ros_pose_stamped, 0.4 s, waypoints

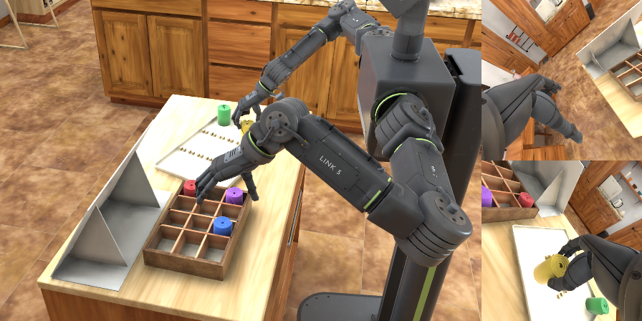R 433 -312 920, -1 0 -100, 97 22 -1, 45, tips 12 11 105, 20 69 105, 5 68 106, -8 35 51, -18 34 46. L 422 400 1192, 0 1 -100, -100 0 0, 81, tips 13 10 103, 18 -89 104, 3 -90 105, -11 -90 102, -24 -88 86. Base. Camera 341 1166 1809, 6 -82 -57, -100 -9 1
right_pose: {position: {x: 0.4333, y: -0.3117, z: 0.9199}, orientation: {x: -0.623, y: -0.782, z: 0.004, w: 0.001}}
right_gripper: {position: 0.0449}
right_thumb: {thumb_x: 0.0123, thumb_y: 0.0108, thumb_z: 0.1047}
right_index: {index_x: 0.0198, index_y: 0.0686, index_z: 0.1054}
right_middle: {middle_x: 0.0055, middle_y: 0.0680, middle_z: 0.1057}
right_ring: {ring_x: -0.0082, ring_y: 0.0347, ring_z: 0.0509}
right_little: {little_x: -0.0181, little_y: 0.0339, little_z: 0.0458}
left_pose: {position: {x: 0.4223, y: 0.3997, z: 1.1923}, orientation: {x: -0.707, y: 0.707, z: 0.003, w: 0.001}}
left_gripper: {position: 0.0806}
left_thumb: {thumb_x: 0.0127, thumb_y: 0.0104, thumb_z: 0.1033}
left_index: {index_x: 0.0177, index_y: -0.0891, index_z: 0.1042}
left_middle: {middle_x: 0.0033, middle_y: -0.0896, middle_z: 0.1052}
left_ring: {ring_x: -0.0105, ring_y: -0.0901, ring_z: 0.1021}
left_little: {little_x: -0.0237, little_y: -0.0879, little_z: 0.0857}
base: {forward: 0.0000, left: 0.0000, turn_left: 0.000}

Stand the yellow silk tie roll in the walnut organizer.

right_pose: {position: {x: 0.4733, y: -0.1817, z: 0.9205}, orientation: {x: -0.623, y: -0.782, z: -0.001, w: 0.000}}
right_gripper: {position: 0.0289}
right_thumb: {thumb_x: 0.0133, thumb_y: 0.0211, thumb_z: 0.1037}
right_index: {index_x: 0.0198, index_y: 0.0646, index_z: 0.1054}
right_middle: {middle_x: 0.0055, middle_y: 0.0640, middle_z: 0.1046}
right_ring: {ring_x: -0.0082, ring_y: 0.0347, ring_z: 0.0499}
right_little: {little_x: -0.0181, little_y: 0.0344, little_z: 0.0444}
left_pose: {position: {x: 0.4220, y: 0.4002, z: 1.1922}, orientation: {x: -0.707, y: 0.707, z: 0.003, w: 0.001}}
base: {forward: -0.0001, left: 0.0000, turn_left: 0.000}
